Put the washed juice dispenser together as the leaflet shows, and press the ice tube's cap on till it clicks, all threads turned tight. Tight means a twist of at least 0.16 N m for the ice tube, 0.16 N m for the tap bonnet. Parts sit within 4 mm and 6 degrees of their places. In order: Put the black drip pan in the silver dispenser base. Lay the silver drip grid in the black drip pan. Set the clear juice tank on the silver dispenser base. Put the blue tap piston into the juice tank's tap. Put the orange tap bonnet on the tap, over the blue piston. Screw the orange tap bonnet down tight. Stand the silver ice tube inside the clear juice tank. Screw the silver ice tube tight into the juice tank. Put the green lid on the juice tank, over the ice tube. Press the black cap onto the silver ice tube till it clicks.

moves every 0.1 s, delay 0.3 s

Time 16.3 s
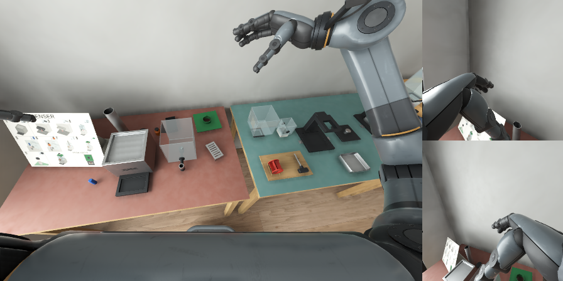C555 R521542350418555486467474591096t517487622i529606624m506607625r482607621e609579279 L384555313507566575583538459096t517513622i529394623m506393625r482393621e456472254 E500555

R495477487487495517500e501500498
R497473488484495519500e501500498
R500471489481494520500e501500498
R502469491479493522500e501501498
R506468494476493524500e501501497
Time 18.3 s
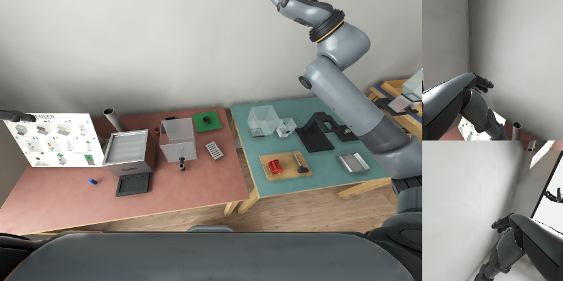C555 R544509376487417554403521509096t517487622i529606623m506607625r482607621e613578274 L384555313507566575583538459096t517513622i529394623m506393625r482393621e456472254 E500555

R509554507448495520500e502501496
R510550498452497517500e501501496
R509546490456498514500e501501496
R510542486460499511500e502501496
R514538484464501508500e502500496
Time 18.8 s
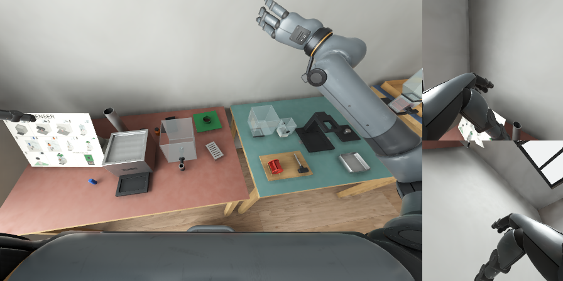C555 R550542392494501600404473494096t517487622i529606623m506607625r482607621e615578271 L384555313507566575583538459096t517513622i529394623m506393625r482393621e456472254 E500555

R518534482468503504500e502500496
R519530482472503502500e501500497
R520526482475503501500e501500497
R519522482478504500500e501500497
R517519482481504499500e501500498
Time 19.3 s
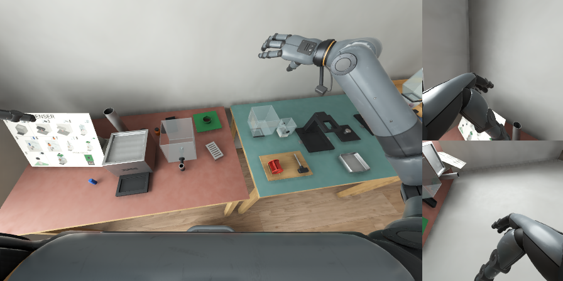C555 R557567384488566575411460521096t517487622i529606623m506607625r482607621e616579269 L384555313507566575583538459096t517513622i529394623m506393625r482393621e456472254 E500555

R515515484484503499500e501500498
R513511486487502500500e501500498
R510509488489502500500e500501499
R507506491492502499500
R504503495495501500500
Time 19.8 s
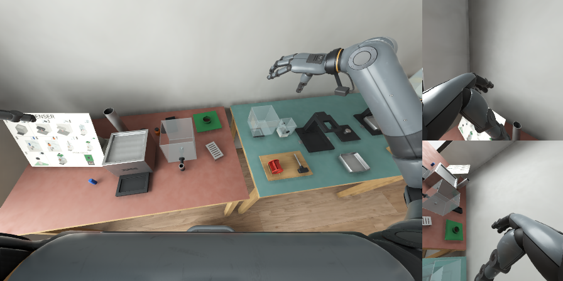C555 R566579374491588546413471539096t517487622i529606623m506607625r482607621e616579267 L384555313507566575583538459096t517513622i529394623m506393625r482393621e456472254 E500555

R502501497497500500500
hold
hold
hold
Rr500499500
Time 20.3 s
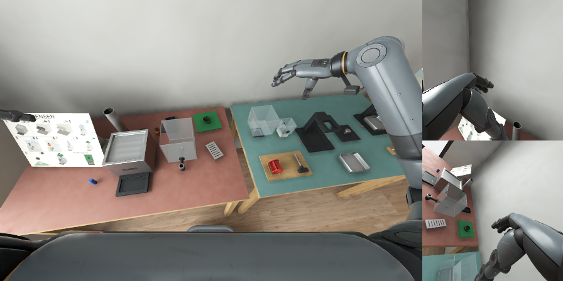C555 R571583368493595532414478545096t517487622i529606623m506607625r482607621e617579266 L384555313507566575583538459096t517513622i529394623m506393625r482393621e456472254 E500555

Rr502482501
Rr504452490
Rr505439462
Rr503458451
Rr501484463
Rr500497481
Rr500500492
